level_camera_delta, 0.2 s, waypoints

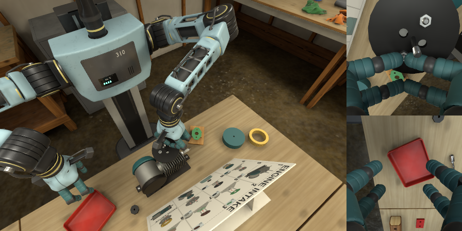R -309 507 151, 1 100 0, 55 0 -84, 54, tips 18 -35 131, 19 35 131, -19 34 131, -19 -35 131. L -38 543 296, 0 100 0, -88 0 48, 0, tips 19 8 109, 19 -9 109, -19 -6 108, -19 6 108. Base. Camera 723, -5 79 61, 100 7 0

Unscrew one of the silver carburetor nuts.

R500500500500500500501t500500500i500500500m500500500r500500500 L490500503500438500499t500494495i500511492m500508494r500492494 B500500500
